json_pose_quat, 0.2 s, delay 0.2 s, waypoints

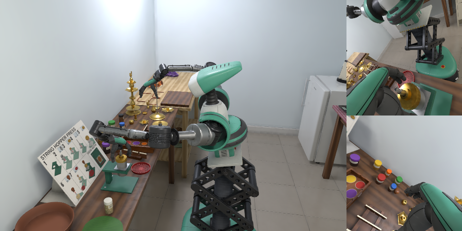R 516 -338 1066, 0 0 -100, 100 0 0, 96, tips 15 -12 123, 21 106 124, 4 106 125, -13 107 122, -28 104 102. L 515 270 954, -1 0 -100, 62 78 -1, 78, tips 15 0 124, 24 -93 125, 7 -94 126, -10 -40 61, -21 -39 56. Base. Camera 33 1463 1748, 16 -90 -41, -99 -17 0
{"right": {"position": [0.516, -0.338, 1.066], "rotation": [0.000, -0.707, -0.707, 0.000], "gripper": 0.096, "thumb": [0.015, -0.012, 0.123], "index": [0.021, 0.106, 0.124], "middle": [0.004, 0.106, 0.125], "ring": [-0.013, 0.107, 0.122], "little": [-0.028, 0.104, 0.102]}, "left": {"position": [0.515, 0.270, 0.954], "rotation": [0.005, -0.330, -0.944, 0.002], "gripper": 0.078, "thumb": [0.015, 0.000, 0.124], "index": [0.024, -0.093, 0.125], "middle": [0.007, -0.094, 0.126], "ring": [-0.010, -0.040, 0.061], "little": [-0.021, -0.039, 0.056]}, "base": [0.000, 0.000, 0.000]}

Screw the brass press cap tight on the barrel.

{"right": {"position": [0.515, -0.338, 1.066]}, "left": {"position": [0.516, 0.273, 0.955], "rotation": [-0.001, 0.117, -0.993, 0.006], "gripper": 0.079, "thumb": [0.015, 0.001, 0.124], "ring": [-0.010, -0.040, 0.065], "little": [-0.021, -0.039, 0.058]}, "base": [0.000, 0.000, 0.001]}
